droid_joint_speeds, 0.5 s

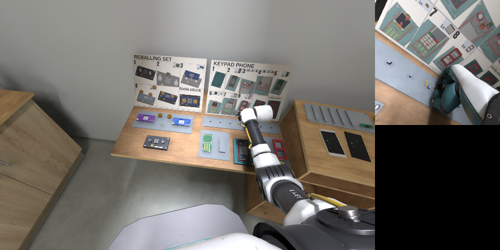R joints 26 21 60 12 -51 12, 560 -450 2, 0 0 -100, 94 -34 0, 7, tips 17 31 106, 18 63 108, 6 43 74, -10 41 66, -22 39 59. Torso joints 448. Base. Camera 66 -20 701, 61 -12 -78, -20 -98 0

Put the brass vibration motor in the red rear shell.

[0.00, -0.01, -0.03, 0.00, 0.03, 0.00, 0.95, 0.000, 0.005, 0.000, 0.000, -0.005, 0.000, 0.000, 0.000, 0.000, 0.000, 0.000, 0.000, 0.000, 0.000, 0.000, 0.000, 0.000, 0.000, 0.000]
